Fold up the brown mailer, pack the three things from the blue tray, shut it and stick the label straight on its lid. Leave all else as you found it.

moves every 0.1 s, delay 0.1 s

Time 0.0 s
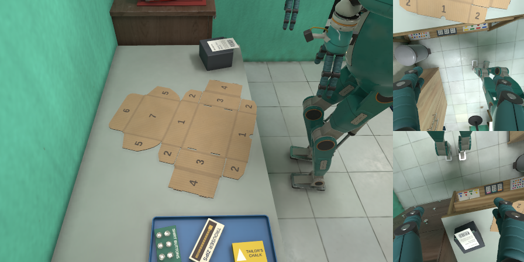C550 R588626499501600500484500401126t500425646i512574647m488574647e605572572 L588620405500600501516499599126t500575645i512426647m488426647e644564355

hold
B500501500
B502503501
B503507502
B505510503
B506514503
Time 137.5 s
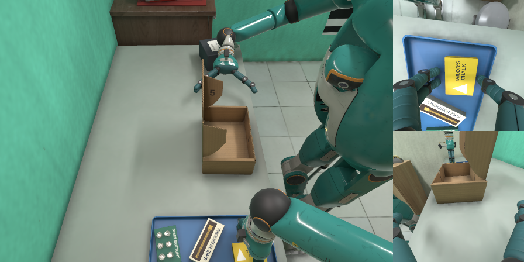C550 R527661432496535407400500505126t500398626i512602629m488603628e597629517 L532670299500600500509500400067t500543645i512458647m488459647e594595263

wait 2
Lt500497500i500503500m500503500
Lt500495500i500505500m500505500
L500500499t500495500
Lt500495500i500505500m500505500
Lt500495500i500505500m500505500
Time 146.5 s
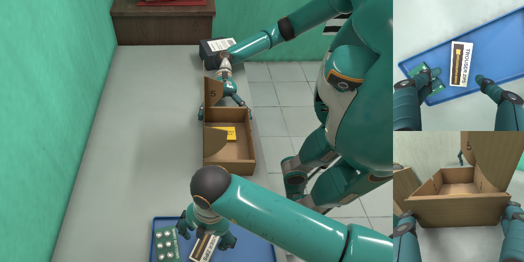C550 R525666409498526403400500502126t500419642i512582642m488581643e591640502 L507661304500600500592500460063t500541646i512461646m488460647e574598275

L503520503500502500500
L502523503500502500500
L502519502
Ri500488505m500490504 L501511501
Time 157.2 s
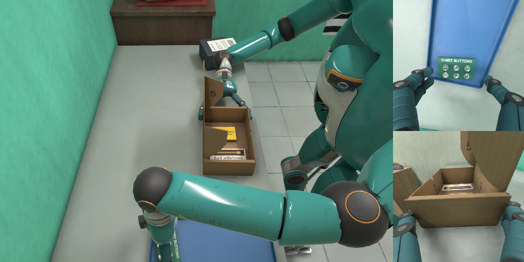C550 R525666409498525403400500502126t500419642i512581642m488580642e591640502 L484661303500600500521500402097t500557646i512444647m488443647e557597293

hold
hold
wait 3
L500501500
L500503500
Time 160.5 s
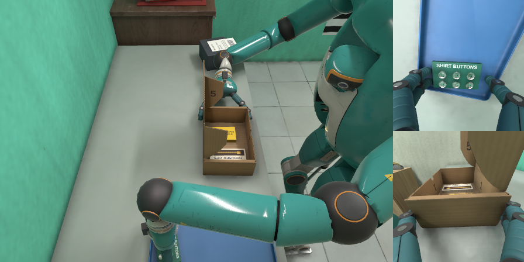C550 R526666409498525403400500502126t500419642i512581642m488580642e591640502 L484670303500600500522500402099t500558646i512442647m488442647e557601295

Li500505500m500504500
Li500505500m500504500
Lt500499500i500505500m500504500
Lt500497500i500505500m500505500
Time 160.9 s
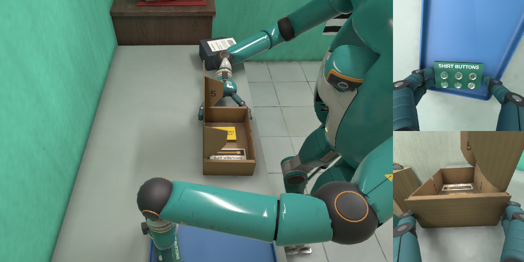C550 R526666409498525403400500502126t500419642i512581642m488580642e591640502 L484670303500600500522500402090t500554646i512448646m488447647e557601295

Lt500501500i500501500
Lm500505500
Lt500497500i500503500m500502500
Lt500490500i500507500m500504500
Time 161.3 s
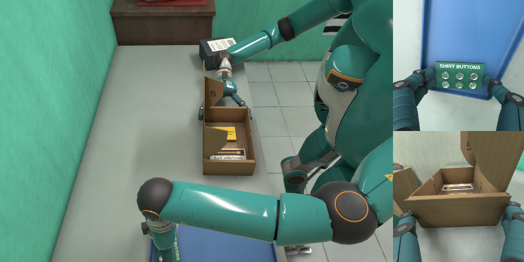C550 R525666409498525403400500502126t500419642i512581642m488580642e591640502 L484670303500600500522500402089t500555646i512449646m488450647e557601295

Lt500486500i500510500m500506500
Lm500507500
Lt500487500i500511500m500510500
L499500501
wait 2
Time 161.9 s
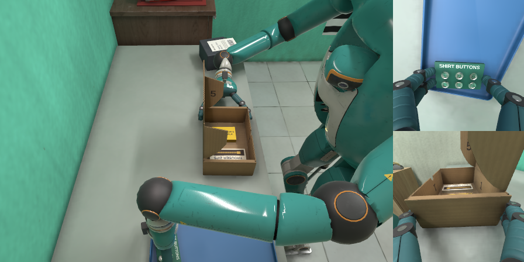C550 R526666409498525403400500502126t500419642i512581642m488580642e591640502 L484670304500600500522500402085t500553645i512450646m488450647e557601295

hold
hold
L501494501
L503487504
L508477514
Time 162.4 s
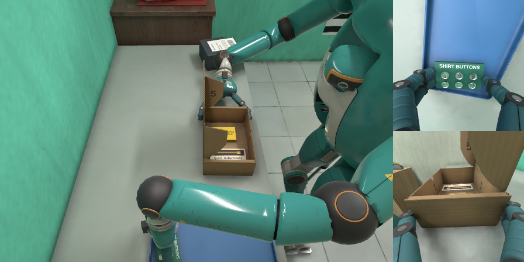C550 R525666409498525403400500502126t500419642i512581642m488580642e591640502 L484668304500600500522500402085t500553645i512450646m488450647e557601295

L515471524
L526471531501501500500
L537477534501503500500
L547484533501504500500
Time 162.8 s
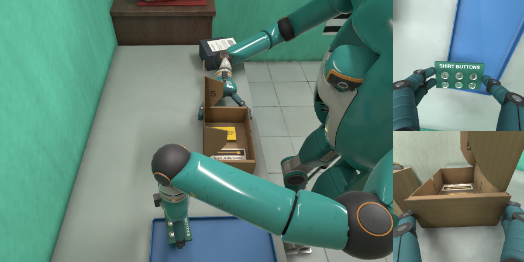C550 R525666409499525403400500502126t500419642i512581642m488580642e591640502 L492657315500600500521500402085t500553645i512450646m488450647e560598289

L553488531501506500500
L556490529501507499500e519496480
L555490529501506499500
L553491532501506499500
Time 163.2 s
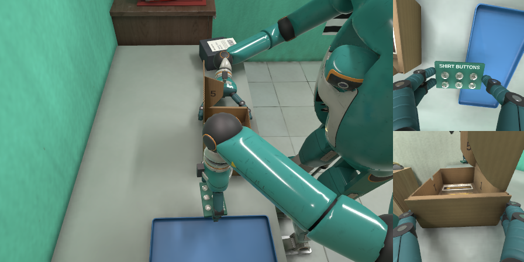C550 R525666409498525403400500502126t500419642i512581642m488580642e591640502 L514652328499600499512500401085t500553645i512450646m488450647e568597280

L548492535501506499500
L537494543501506499500
L523497551501506499500
L508499558501505499500
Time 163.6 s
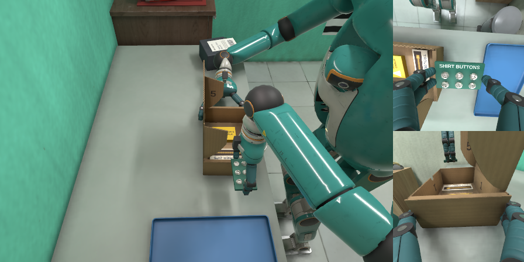C550 R526666409498525403400500502126t500419642i512581642m488580642e591640502 L532649345499600500503500400085t500553645i512450646m488450647e569598279

L496500559500504499500
L486502557
L480503553
L483502540
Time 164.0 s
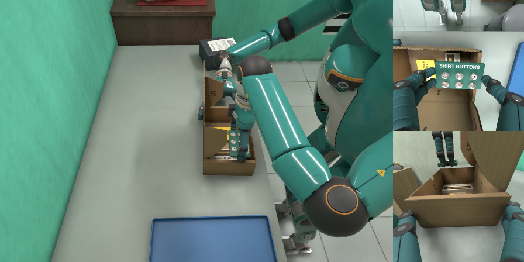C550 R526666409498525403400500502126t500419642i512581642m488580642e591640502 L529650369500600499498499400085t500553645i512450646m488450647e555602298

L489501526
L494501512
hold
hold
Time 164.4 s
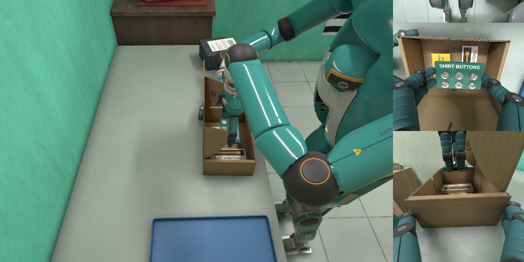C550 R526666409498526403400500502126t500419642i512581642m488580642e591640502 L525650379500600500498500400085t500553645i512450646m488450647e550603311

hold
L499507501
L497515503
L496524506
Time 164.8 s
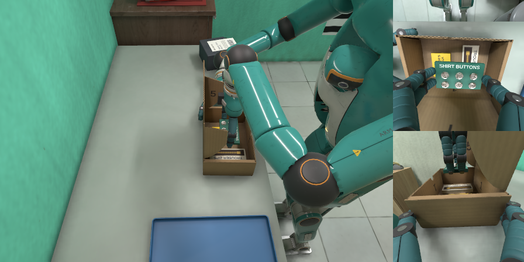C550 R526666409498526403400500502126t500419642i512581642m488580642e591640502 L524652379500600500498500400085t500553645i512450646m488450647e550603311

L495528506
L497523504
L499513502
L499505501
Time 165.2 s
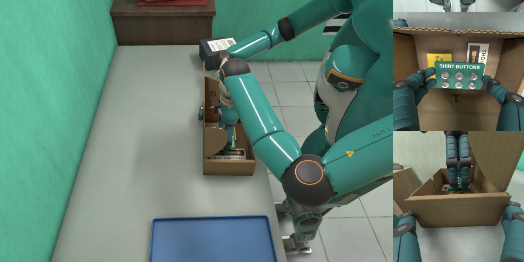C550 R525666409498525403400500502126t500419642i512581642m488580642e591640502 L523662381500600500498500400085t500553645i512450646m488450647e551608313

hold
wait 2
L500501500
L500503500
L500505500
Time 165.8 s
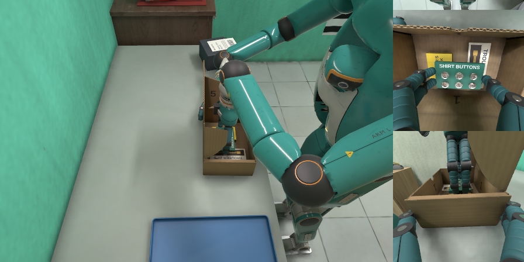C550 R525666409498526403400500502126t500419642i512581642m488580642e591640502 L522663381500600500498500400085t500553645i512450646m488450647e551609313

L501506500
L501506500
L500505500
Rt500513505i500487505m500491504 L499505500
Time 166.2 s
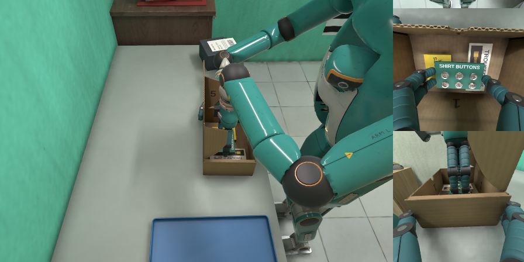C550 R525666409498525403400500502126t500419642i512581642m488580642e591640502 L523665381500600500498500400085t500553645i512450646m488450647e551610313

L499505500
L500505500
L500505500
L500505500
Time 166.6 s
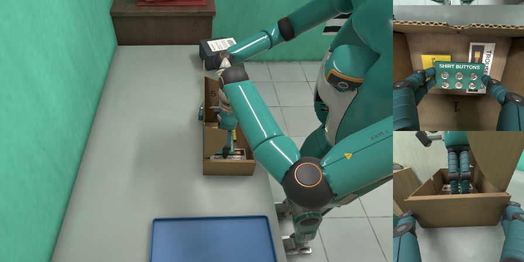C550 R525666409498526403400500502126t500419641i512581642m488580642e591640502 L523668381500600500498500400085t500553645i512450646m488450647e552611314

L500500500
hold
hold
hold
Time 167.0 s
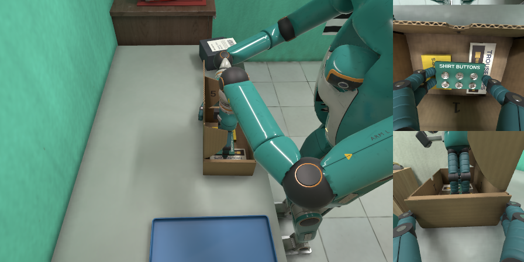C550 R525666409498525403400500502126t500419641i512581642m488580642e591640502 L523668381500600500498500400085t500553645i512451646m488451646e552611314

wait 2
L500500500t500491500i500507500m500506500
L500498500t500498500i500502500m500501500
L502492500t500501500i500499500m500499500
L504483499t500502500i500497500m500497500
L509467498t500503500i500496500m500496500
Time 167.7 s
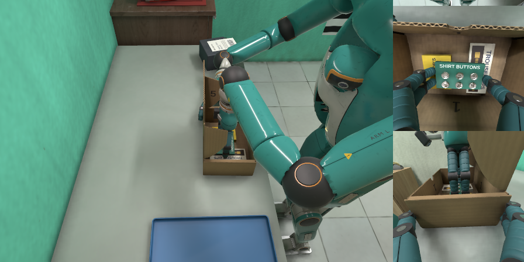C550 R525666409498526403400500502126t500419641i512581642m488580642e591640502 L523666381500600500498500400087t500554645i512450646m488450646e552611314

L514454497500501500500t500505500i500494500m500494500
L515457496t500504500
L512470496t500502500e496480493
L506485497e497485495
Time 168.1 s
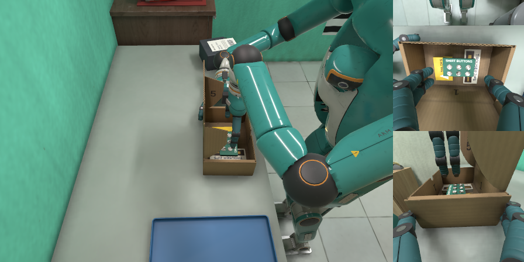C550 R525666409498526403400500502126t500419641i512581642m488580642e591640502 L528650380499600500497500400097t500559645i512445646m488445646e550604311

Lt500499500
L500500500
hold
hold
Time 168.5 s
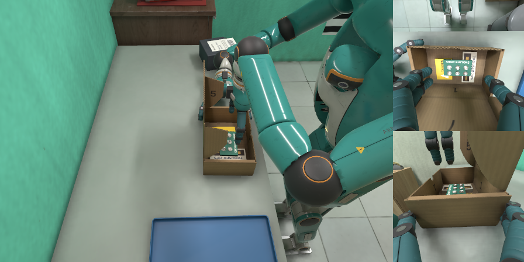C550 R525666409498525403400500502126t500419641i512581642m488580642e591640502 L529646379500600500498500400098t500558645i512444646m488444646e549600310

hold
L501496500500496500500t500491500i500510500m500509500
L501491500500491500500t500488500i500514500m500512500e497489498
L501483499500485500500t500489500i500513500m500513500e495480497
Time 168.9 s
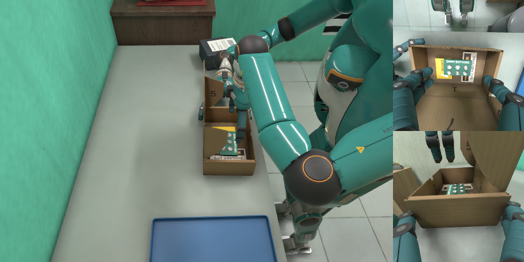C550 R525666409498526403400500502126t500419641i512581642m488580642e591640502 L530645380500600500502500400090t500554645i512448646m488447646e549600310

L502477498500479499500t500493500i500513500m500512500e495473496
L503473498501475499500t500496500i500513500m500512500e496471496
L502471498501474499500t500496500i500512500m500512500e497476497
L502472498500474499500t500494500i500510500m500512500e498479499
